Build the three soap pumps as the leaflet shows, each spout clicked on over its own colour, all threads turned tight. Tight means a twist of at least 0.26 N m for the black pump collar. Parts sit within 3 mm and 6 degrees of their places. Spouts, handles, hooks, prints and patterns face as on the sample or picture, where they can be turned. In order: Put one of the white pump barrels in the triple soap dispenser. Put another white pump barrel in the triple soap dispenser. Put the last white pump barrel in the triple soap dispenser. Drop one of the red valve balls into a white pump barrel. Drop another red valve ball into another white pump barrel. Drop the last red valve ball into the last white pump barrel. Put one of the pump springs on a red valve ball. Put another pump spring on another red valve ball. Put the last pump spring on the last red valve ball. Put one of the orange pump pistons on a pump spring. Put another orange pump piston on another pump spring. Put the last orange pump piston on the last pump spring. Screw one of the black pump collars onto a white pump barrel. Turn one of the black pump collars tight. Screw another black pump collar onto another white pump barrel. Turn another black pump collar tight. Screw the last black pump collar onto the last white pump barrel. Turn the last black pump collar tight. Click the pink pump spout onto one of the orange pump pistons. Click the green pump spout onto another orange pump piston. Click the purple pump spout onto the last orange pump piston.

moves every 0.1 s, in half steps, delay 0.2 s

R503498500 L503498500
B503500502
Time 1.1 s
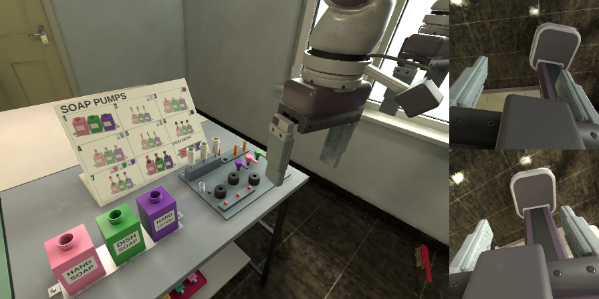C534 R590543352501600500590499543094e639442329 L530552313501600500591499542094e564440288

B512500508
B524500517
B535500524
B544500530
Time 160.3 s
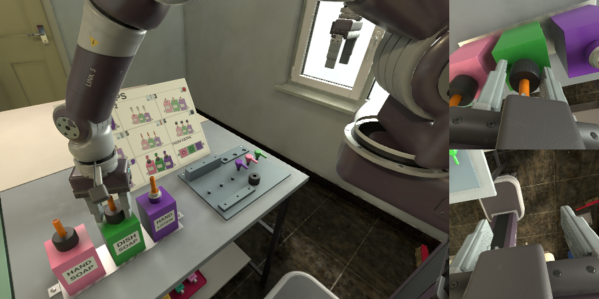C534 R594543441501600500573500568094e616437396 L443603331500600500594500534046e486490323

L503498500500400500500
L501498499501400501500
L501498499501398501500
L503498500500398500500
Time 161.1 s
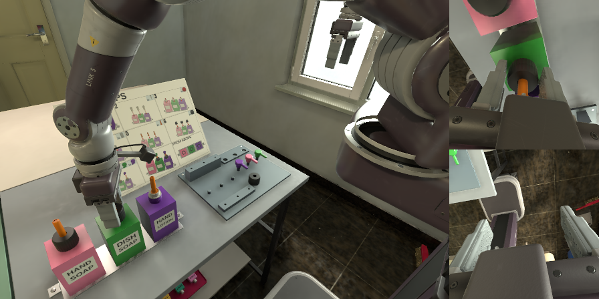C534 R594543441501600500573500568094e616437396 L443603331500600500467500594046e486490323

L501498499500400500500
L501498499500398500500
L503498500501398501500
L503496500501398501500
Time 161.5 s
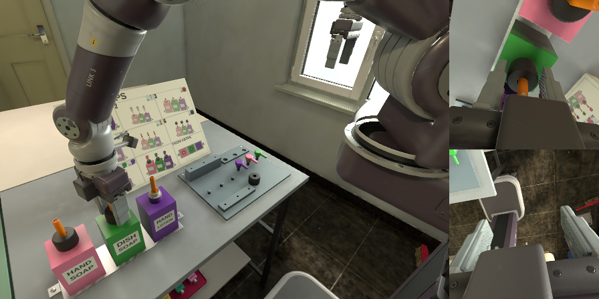C534 R594543441501600500573500568094e616437396 L443603331500600500406500535046e486491323

L503496500500398500500
L503498500500398500500
L503498500499398501500
L501498499499400501500
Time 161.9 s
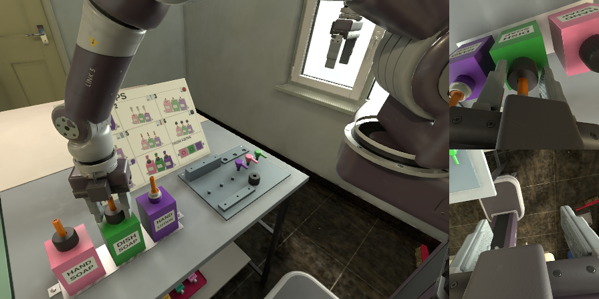C534 R594543441501600500573500568094e616437396 L443602331500600500405501467046e486490323

L503498500501414501488
L503498500500486500500
L503498500500562500500
L501498501500596500500
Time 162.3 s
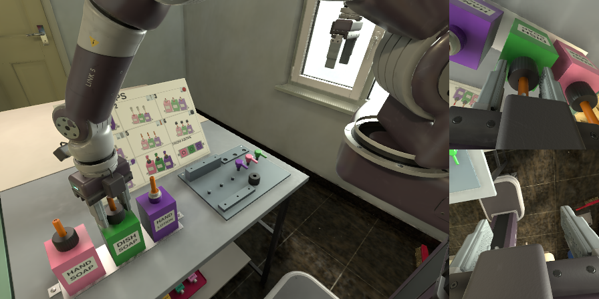C534 R594543441501600500573500568094e616437396 L444603331500600500452500412046e486490323

L501498499500602500500
L501498499500602500500
L501498499500602500500
L501498499500602500495
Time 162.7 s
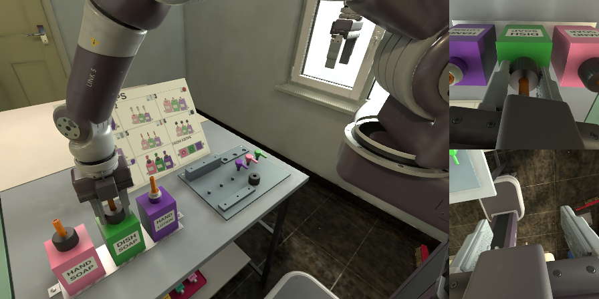C534 R594543441501600500573500568094e616437396 L444603331500600500406500465038e486490323

L499498499500602500500
L499498499500602500500
L499498499499602499500
L499498499499602499500
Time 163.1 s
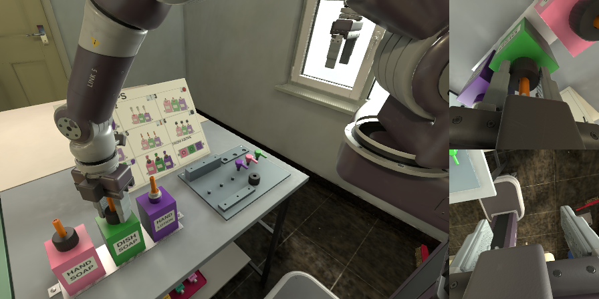C534 R594543441501600500573500568094e616437396 L444603331500600500405500532038e486490323

L499498499500602500500
L499498499500604500500
L497498500500604500500
L497498500499602501500
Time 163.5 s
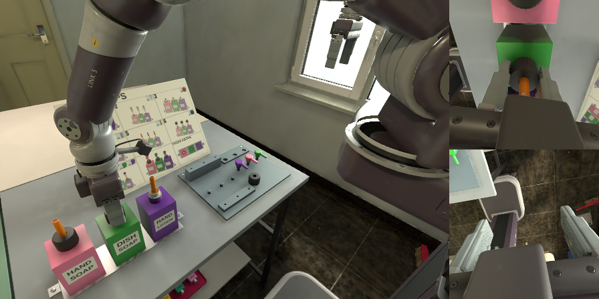C534 R594543441501600500573500568094e616437397 L444603331500600500465500594038e486491323

L497498500499602501500
L497498500500602500500
L497498500500602500500
L497498500499602501500
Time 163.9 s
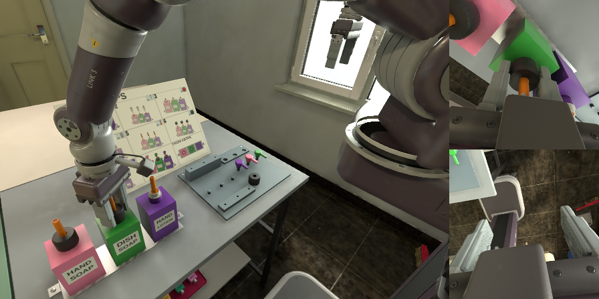C534 R594543441501600500573500568094e616437397 L444603331500600500542500591038e486491323

L499498501500602500500
L497498503500602500500
L499498501500602500500
L499498501500602500500
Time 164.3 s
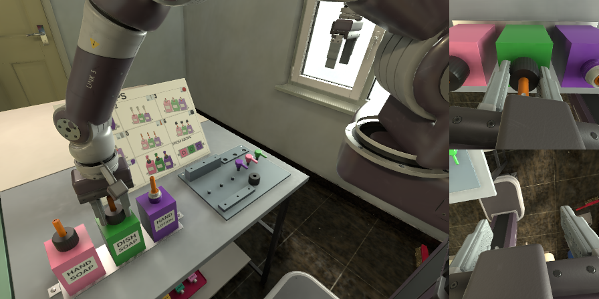C534 R594543441501600500573500568094e616437397 L444603331501600500594500535038e486491323

L500498503500602500500
L500498503500602500500
L500498503500604500500
L500498503500604500500
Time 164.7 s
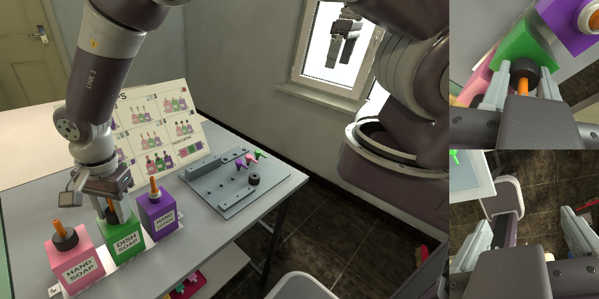C534 R594543441501600500573500568094e616437397 L444603331500600500595500468038e486491323

L500498503500600500500
L499498501500580500500
L497498500500556500500
L497496500500530500500
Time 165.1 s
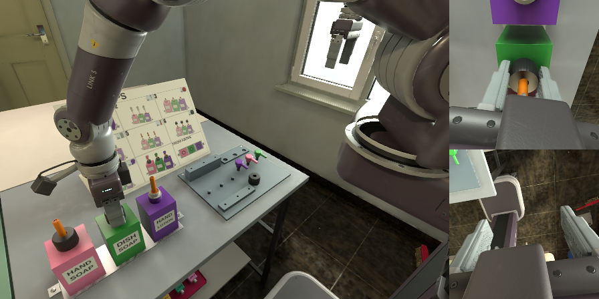C534 R594543441501600500573500568094e616437397 L444603331500600500539500408038e486491323

hold
hold
hold
L501498501499518501492
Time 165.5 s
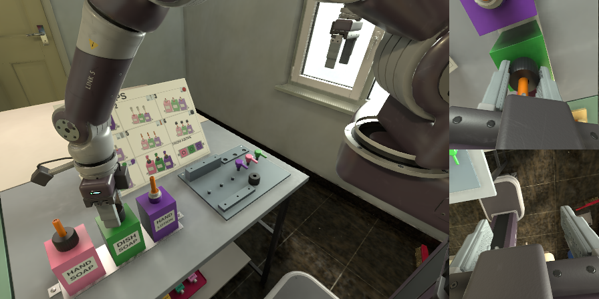C534 R594543441501600500573500568094e616437397 L443603331501600500521500402037e486491323

L501498501499534501500
L501498501500526500500
hold
hold
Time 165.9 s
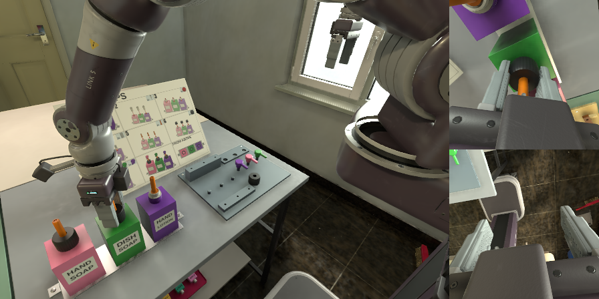C534 R594543441501600500573500568094e616437397 L443603331500600500507500400037e486491323

hold
hold
L503498500500502500510
L503498500500502500509
hold
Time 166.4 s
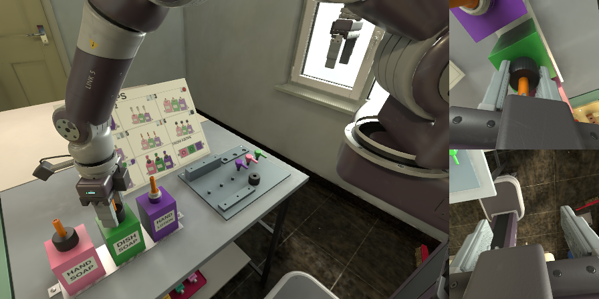C534 R594543441501600500573500568094e616437397 L443603331500600500505500400047e486491323

L503496500
hold
hold
hold
